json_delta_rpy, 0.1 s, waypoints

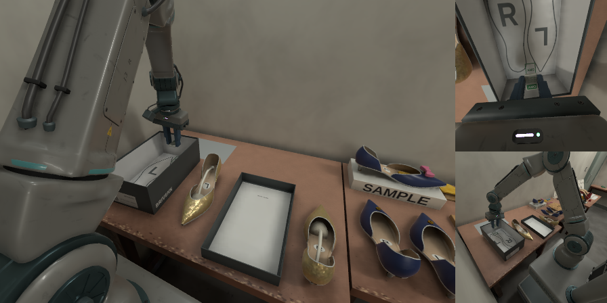R 541 231 93, 9 9 -99, -10 99 9, 25. Base. Camera 43 -219 449, 77 37 -52, 44 -90 1

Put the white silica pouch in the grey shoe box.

{"arm": {"position": {"x": 2.9, "y": 0.1, "z": -41.4}, "rotation": {"roll": 0.1, "pitch": 0.1, "yaw": -1.6}, "grip": 0.15}, "base": {"forward": -0.2, "left": 0.0, "turn_left": 0.0}}
